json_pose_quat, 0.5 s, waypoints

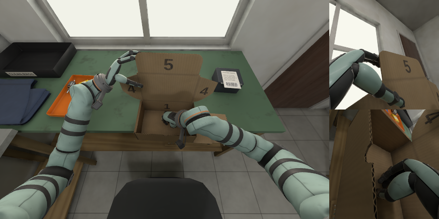R 410 -21 775, 7 -4 -100, 66 75 2, 11, tips 12 28 104, 18 52 105, 4 52 105. L 501 77 991, 12 -96 -24, -50 15 -85, 81, tips 12 8 104, 18 -87 105, 3 -87 105. Base. Head 0 45. Camera 189 0 1262, 52 0 -85, 0 -100 0
{"right": {"position": [0.410, -0.021, 0.775], "rotation": [0.040, 0.354, 0.934, -0.004], "gripper": 0.011, "thumb": [0.012, 0.028, 0.104], "index": [0.018, 0.052, 0.105], "middle": [0.004, 0.052, 0.105]}, "left": {"position": [0.501, 0.077, 0.991], "rotation": [0.116, 0.238, -0.749, 0.607], "gripper": 0.081, "thumb": [0.012, 0.008, 0.104], "index": [0.018, -0.087, 0.105], "middle": [0.003, -0.087, 0.105]}, "base": [0.000, 0.000, 0.000], "head": [0.000, 0.788]}

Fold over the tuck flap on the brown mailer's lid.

{"right": {"position": [0.410, -0.022, 0.769], "rotation": [0.040, 0.355, 0.934, -0.004], "gripper": 0.019, "thumb": [0.014, 0.021, 0.106], "index": [0.018, 0.055, 0.106]}, "left": {"position": [0.493, 0.074, 0.991], "rotation": [-0.015, 0.148, -0.753, 0.641], "index": [0.018, -0.088, 0.105]}}
